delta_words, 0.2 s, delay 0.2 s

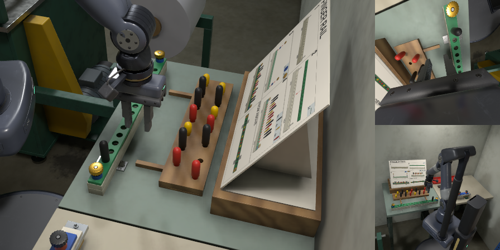R -80 612 675, 0 100 0, -97 0 24, 32. Base. Camera 745, 3 67 74, 100 -4 0

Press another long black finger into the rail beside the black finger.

R right 80 down 15 away 31 tipaway 0 B500500500
